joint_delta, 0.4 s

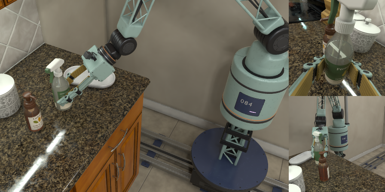R joints 53 43 117 -19 -36 8, 644 -721 102, 63 -53 -57, -64 -77 0, 63. Torso joints 163. Camera 1398 -34 1012, -68 -28 -68, -42 91 4

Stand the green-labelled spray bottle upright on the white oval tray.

R500463498481535523491
